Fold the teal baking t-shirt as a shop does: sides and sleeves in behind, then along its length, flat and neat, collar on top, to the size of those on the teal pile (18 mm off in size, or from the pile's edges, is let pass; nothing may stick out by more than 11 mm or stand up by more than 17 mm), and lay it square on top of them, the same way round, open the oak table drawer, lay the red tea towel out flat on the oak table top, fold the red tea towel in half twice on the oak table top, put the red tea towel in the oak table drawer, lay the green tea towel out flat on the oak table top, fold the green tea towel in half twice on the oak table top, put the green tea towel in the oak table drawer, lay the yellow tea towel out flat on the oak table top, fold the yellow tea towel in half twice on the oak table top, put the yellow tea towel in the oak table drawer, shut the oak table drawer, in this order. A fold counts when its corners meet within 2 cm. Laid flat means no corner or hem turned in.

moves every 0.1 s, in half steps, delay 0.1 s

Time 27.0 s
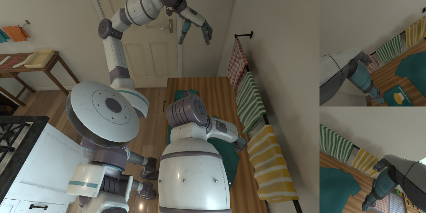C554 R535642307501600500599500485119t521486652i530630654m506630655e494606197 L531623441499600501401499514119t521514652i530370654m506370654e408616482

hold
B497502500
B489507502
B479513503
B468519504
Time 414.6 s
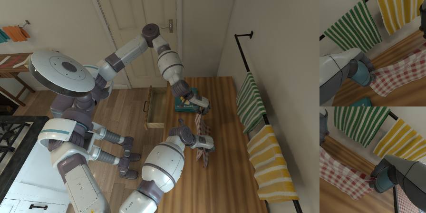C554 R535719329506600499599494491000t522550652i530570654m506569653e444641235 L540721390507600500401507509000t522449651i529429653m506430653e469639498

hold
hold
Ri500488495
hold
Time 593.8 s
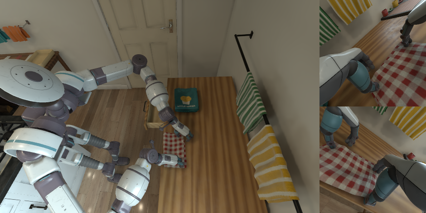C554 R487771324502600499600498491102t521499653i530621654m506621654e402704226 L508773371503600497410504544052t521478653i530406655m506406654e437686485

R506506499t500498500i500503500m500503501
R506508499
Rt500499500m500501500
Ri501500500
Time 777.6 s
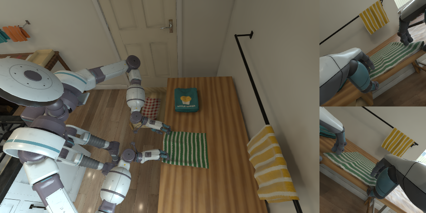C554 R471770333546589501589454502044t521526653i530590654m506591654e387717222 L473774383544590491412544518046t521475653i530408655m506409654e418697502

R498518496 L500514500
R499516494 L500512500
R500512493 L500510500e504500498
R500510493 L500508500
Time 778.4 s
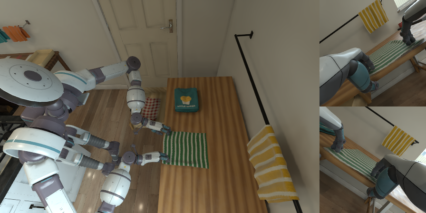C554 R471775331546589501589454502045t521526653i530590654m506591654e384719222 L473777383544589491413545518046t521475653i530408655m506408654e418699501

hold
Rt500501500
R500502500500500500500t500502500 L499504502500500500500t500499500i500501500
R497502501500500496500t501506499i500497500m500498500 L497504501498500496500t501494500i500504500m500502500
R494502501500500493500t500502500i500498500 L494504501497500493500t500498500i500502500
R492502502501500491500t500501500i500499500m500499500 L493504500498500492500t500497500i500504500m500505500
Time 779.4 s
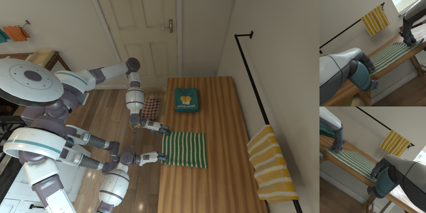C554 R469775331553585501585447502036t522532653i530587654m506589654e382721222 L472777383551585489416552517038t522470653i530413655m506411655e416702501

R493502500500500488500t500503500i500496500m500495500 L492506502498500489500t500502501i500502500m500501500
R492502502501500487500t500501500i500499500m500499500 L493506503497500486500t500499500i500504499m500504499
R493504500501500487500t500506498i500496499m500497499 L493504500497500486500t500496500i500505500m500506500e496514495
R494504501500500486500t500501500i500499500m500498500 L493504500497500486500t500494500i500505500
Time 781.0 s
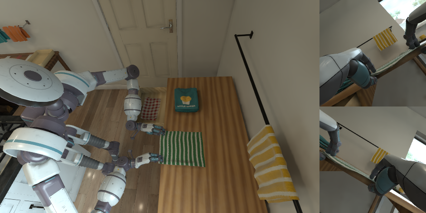C554 R466776332582558502558418502019t521538653i530578654m506577655e374731225 L468778383579558483443581512010t522454652i530425654m505424654e411715498

Rt502517495i500489497m500494498 Li499509497
Rm500495498 Lt500499500i499506498
Rt499491503i500504501m500502501 Lt500503501i499504499m500501499
Rt499493503i500500501m500500501 Lt500505502i500503500m500501500
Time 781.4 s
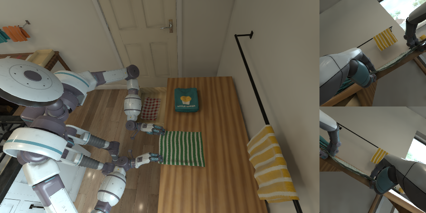C554 R466775332582557502557418502003t523551649i530574653m506574653e374731225 L468778383579558483443581512004t522450650i530426654m506425654e411715498

Rt500499501i499496500m500498500 Lt500505502i500502500
Rt500505499 Lt500504501m500501500
Rt499495501i500502500m500502500
Rt499492502
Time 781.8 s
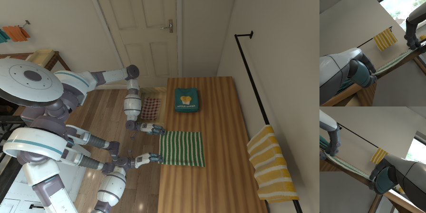C554 R465776332582557502557418502007t522546652i529574654m506574654e374731225 L467778383579558483443581512010t522455652i530425655m506425654e411715498

Rt499491502m500503501 L502504501t500501501i500502500
Rt500497501i500502501 Lt500501501
Lt500501501i500501500
Rt500503500 Li500502499
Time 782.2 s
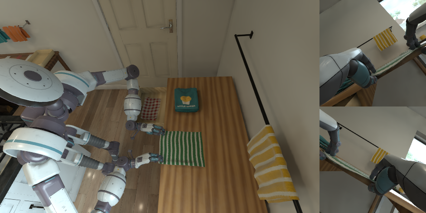C554 R465776332582558502558418502018t521539654i530578655m506577655e374731225 L467778383579558483443581512012t522457653i530425655m506425654e411715498

R500498500t500506500i500496500m500495500 L500502500t500495498i500505498m500503499
R497494501t500503499i500497499m500499499 L500498500502500501500t501488496i500509497m500505498
R496494502501500498500t501508498i500493498m500496499 L497496501501500498500t502483494i500513496m500507498
R496496502500500496500t500502500i500496500m500497500 L494496501500500496500
R497496501t500503500i500496500m500496500 L494498501499500497500
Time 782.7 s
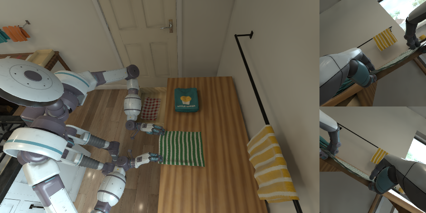C554 R465775332582557503557418502007t522545652i530573654m506574654e373731225 L467777383580558483444582512001t522450651i530429654m506428653e411715498

R497496501500500500500t500502501i500497501m500495500 L497498501
R497496501t500504500i500495500m500495500 L497498501
R496496500t500504500i500495500m500495500 L496498500t501489496m500504498
R496494500501500498500t500505500i500493500m500495500 L497494501
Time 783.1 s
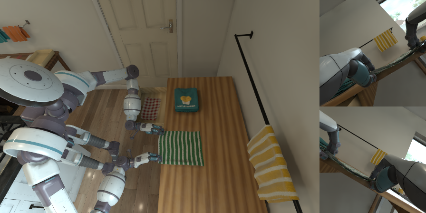C554 R464774333583556503556417502002t522547653i530570655m506569655e373731225 L466776383580557483444582512001t522450651i530429654m506429653e411715499

R497492501t500506499i500492499m500494499 L497492501
R498494499t500502499i500492498m500494499 L497492501i499510497m500504499
Rt500510497i500491497m500497498
R500500500t501519495i499489496m501495497
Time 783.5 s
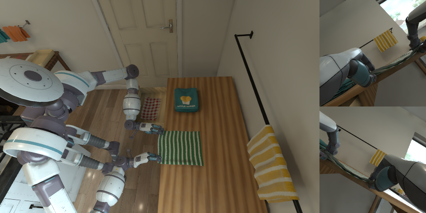C554 R464773332583556503556417501000t521544655i530564655m505565656e373731224 L466775384580557483444582512000t522450651i530430654m506429653e410715499

Rt502526492i499486495m501493496 Lt501488496i500510496
Rt502527491i499486494 Lm500504498
R500500500i499485494
hold
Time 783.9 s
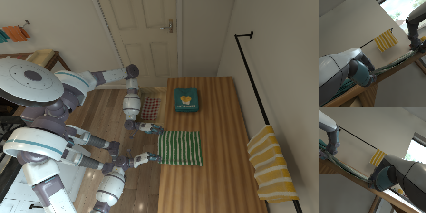C554 R464773332583556503556417501000t522546655i531565656m506566655e373731224 L466775384580557483444582512000t522451651i530430654m506429653e410715499

hold
R503490499498502506500e509490497 L503492499501500506500e506488502
R504478500499502513500e514480493 L504482500501500513500e509476508
R511464502499500521500 L509472501503500521500
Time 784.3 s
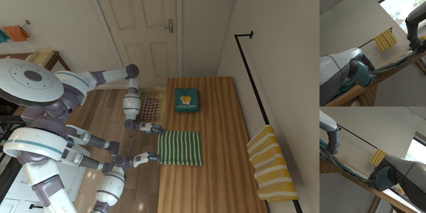C554 R464771332581558502558419501000t522547655i531565656m506566655e373730224 L466773383579559483442581512000t522450651i530430654m505430653e411714499

R513458501499500528500 L510464499506500528500
R516452501499500531500 L513458499508500529500
R519452500499498531500e532456487 L516456498507500530500e515448514
R523452498499498531500e538452489 L520456499507500530500e520442510
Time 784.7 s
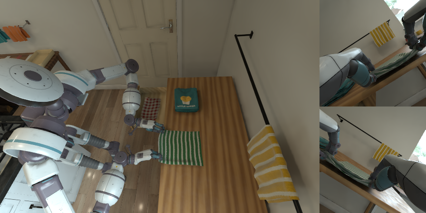C554 R467762333566575502575434502000t522547655i531565656m506566655e379721221 L468765383564576487426565516000t522451651i530430654m505430653e413703504

R528450497499500531500e540450493 L525454497507500530500e521440509
R530452498498500532500 L528454497507500530500e521440504
R533452497498500532500 L531454496507500530500e523440501
R535454497499500531500 L533456497507500530500t501487496e525440497
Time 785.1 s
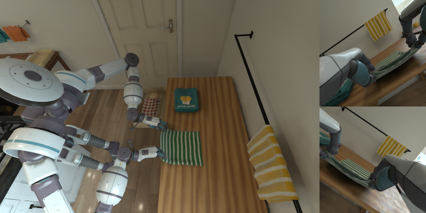C554 R473752332547588501588453502000t522547655i531565656m506566655e389710220 L474757383545589491413546518000t522451651i530430654m506430653e418690504

R540458497499500531500 L537458498507500530500e526440493
R543460497498500532500 L541462495507500530500e528444487
R545460496498500532500 L544464495507500530500e529444485
R550464496499500531500 L545466496506500532500i499511496e529444481
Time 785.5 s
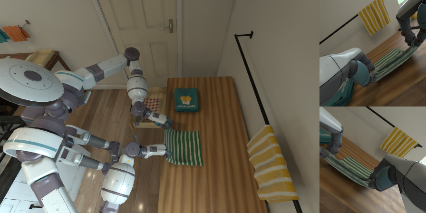C554 R480745331529596501596471503000t522547655i531565656m506566655e396703221 L480750382528596495406528520000t522450652i530430654m506430653e422681503

R553466496499500531500 L548466495505500529500m501505498e528448478
R550470496499500528500 L547472494504500527500e528456475
R545474496499500523500 L544478495504500524500
R535482497501500517500 L534482498504500519500m500504499
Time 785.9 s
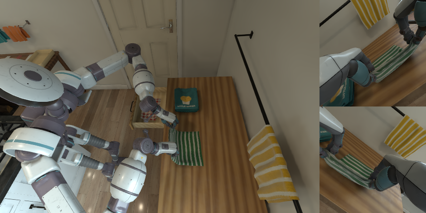C554 R490738331508600500600492503000t522547654i531565656m506566655e406694225 L490744381507600498402507521000t522451652i529430654m506430653e428670498

R524488496500500512500 L523486498502500511500
R510494499 L510494499501500506500t501486495
Lm500505498
L500500500
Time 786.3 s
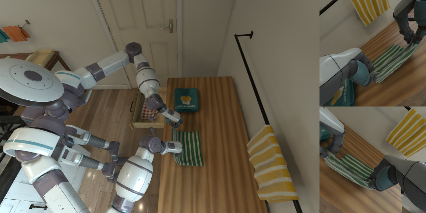C554 R494736330500600500600500503000t522547654i531565656m506566656e410691228 L494742381499600500402499521000t522451652i529430654m506430654e431667495

R501500498500500500500
hold
R500500500
hold
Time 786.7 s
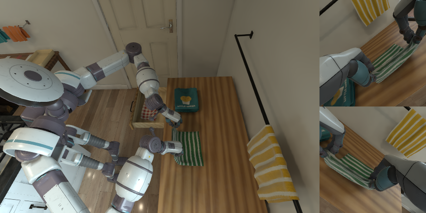C554 R494736330500600500600500503000t522547654i531565656m506566656e410691228 L494742381499600500402499521000t522451652i529430654m506431653e432667495

hold
hold
R516502498500500504500 L513500499501500503500
R531502496499500509500 L527502498502500508500
R548504495500500514500 L543504497503500514500
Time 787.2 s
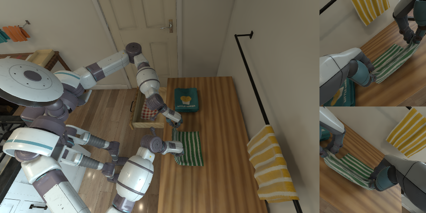C554 R496736330497600500600503503000t522547654i531565656m506566656e412691230 L496742381496600501402496521000t522451652i529430654m506431653e433667493

R560510496500500519500 L554508494504500517500e528486463
R565512495500500519500 L556510494504500519500
R563512495500500519500 L554510494504500519500
R556516494499500516500e536492540 L551514495504500517500
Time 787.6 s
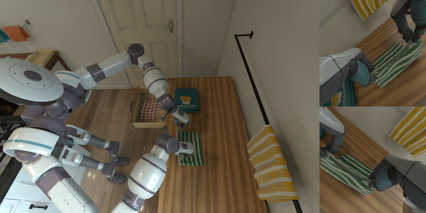C554 R509738329482598500598518503000t522547654i531565656m506566656e420690238 L507744380482598504404482520000t522451652i529430654m506431653e439665485

R554520494499500513500e533494538 L550516496502500516500
R553526496500500512500e530500538 L547524497503500514500
R551534495500500512500 L547532497502500511500
R549540494498500511500 L545538496503500509500
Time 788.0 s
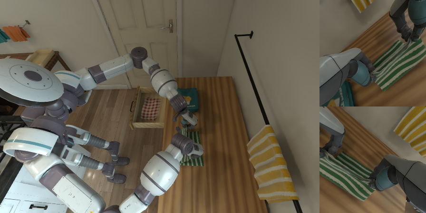C554 R519743328473596499596527503000t522548654i531566656m506566656e425689245 L516748379472596506406472520000t522451652i529430654m506431653e444666478

R545546496499500509500 L544542495502500508500e521516456
R543546497498500506500 L538542496501500506500i500511496
R537546498501500503500 L533542497502500504500
R530544498 L527542498
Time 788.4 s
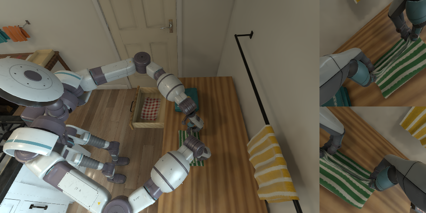C554 R528752327466594499594534503000t522548654i531566656m506566656e431691254 L525757378466594507408465520000t522451652i529430654m506431653e448670469

R524538496 L522538500
R516530498 L514530500
R510522499 L510520499
R506510499 L504508500498500499500
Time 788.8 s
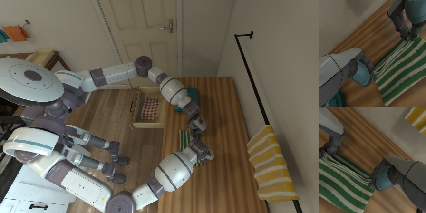C554 R533760327465594499594535503000t522548654i531566656m506566656e432695259 L529764378465594508409465519000t522451652i530431654m506431653e450675463

L500504500
hold
L500500500
hold
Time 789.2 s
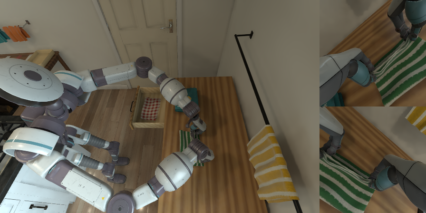C554 R533761327466594499594534503000t522548654i531566656m506566656e432696260 L529765378466594507408465520000t522451652i530431654m506431653e450676463

hold
hold
L502498501
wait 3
R504506498e504510500 L503506499e502510501
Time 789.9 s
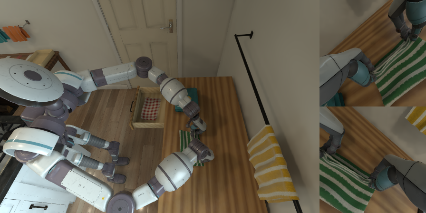C554 R533761327466594499594534503000t522548654i531566656m506566656e432696260 L529765378466594507408465520000t522451652i530431654m506431653e450676463

R508512498 L504512500
R507518500 L507518500
R512510500 L510510499
R507516500 L504516500
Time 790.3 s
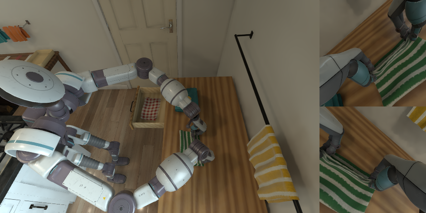C554 R534763326466594499594534503000t522548654i531566656m506566656e433697260 L531767378466594507408465520000t522451652i530431654m506431653e450678463

R506518499 L504516500
R508516498 L507514500
R508516498 L507514500
hold
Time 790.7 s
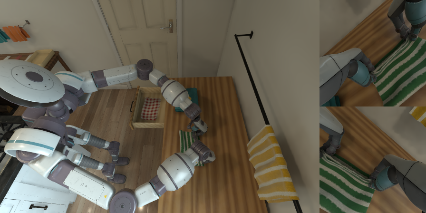C554 R536766326466594499594534503000t522548654i531566656m506566656e434699262 L532770378466594507408465520000t522451652i530431654m506431653e451680461

R500504500
L500500500
hold
hold
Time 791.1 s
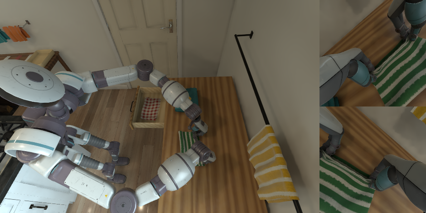C554 R536768326466594499594534503000t522548654i531566656m506566656e434699263 L532771378466594507408465520000t522451652i530431654m506431653e451681460

hold
R500502500499500497500t502522492i498485494m500492496 L500500500500500496500t501487496i500510497
R500502500499500490500t501515495i498490496m500495497 L502500501499500490500m500503499
R500502500500500486500t500503498i499502499m500501498 L503502499495500485500t500492497i500507498m500502499
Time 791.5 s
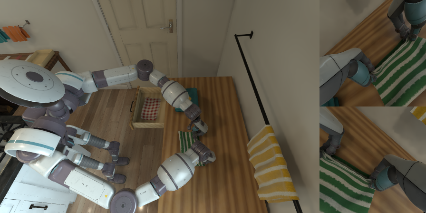C554 R537768326469595499595531503000t522548654i531566656m505566655e433700262 L533771378469595507407468520000t522451652i530431654m506431653e450681462

R502504501500500481500t500503499i499499499m500499499 L504504500495500482500t500499499i500501499m500499500
R503504502501500479500t500500499i499501498m500502499 L504504498496500481500t499508501i500494500m500494501
R504504500501500479500m501501499 L506502499495500478500t499505501i500497500m500497501e492498523
R506502499501500479500t500497499i500503498m501504499e481506474 L506502499495500478500t499508501i500494501m500495501
